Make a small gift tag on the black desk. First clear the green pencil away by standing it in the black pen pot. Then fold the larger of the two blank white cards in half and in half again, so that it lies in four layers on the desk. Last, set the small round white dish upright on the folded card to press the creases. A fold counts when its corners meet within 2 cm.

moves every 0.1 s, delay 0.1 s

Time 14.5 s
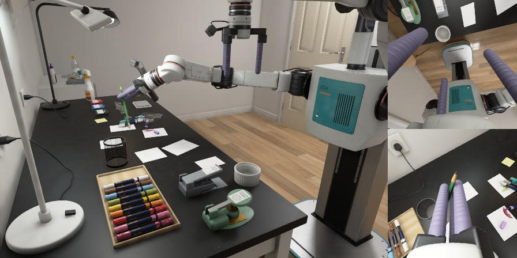C521 R425561494411545508475437573014e538552566 L535531452500600500456500590116e633479443

R476491465509485507500e498508473
R477494465509485507500e498507471
R478499467509485507500e498507471
R480505469508486506500e500509472
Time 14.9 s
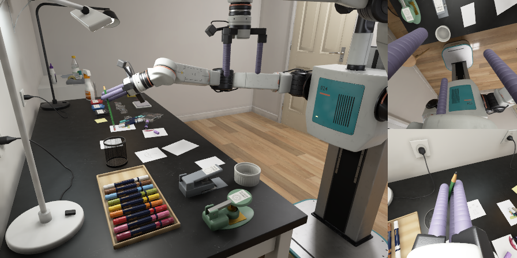C521 R414559479407536494467424557014e538554553 L535531452500600500456500590116e633480443

R485508476506489505500
R490508484504492504500
R495504493502496502500
R500501498
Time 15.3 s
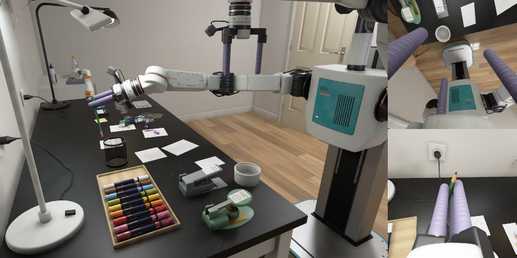C521 R407562469406531483465418544014e538557547 L535531452500600500456500590116e633480443

hold
hold
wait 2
R513496501
R524497503500500499500
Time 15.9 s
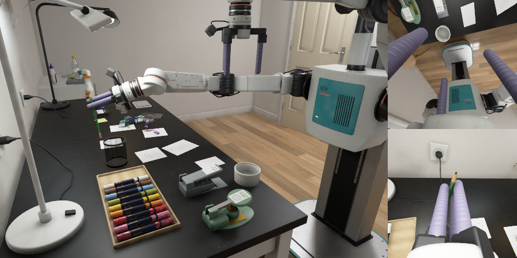C521 R408562469406531483465418544014e538557549 L535531452500600500456500590116e633480443

R525510504501500497500
R521526503501500495500
R514538501501500495500e500516506
R508542500501500495500e501520501
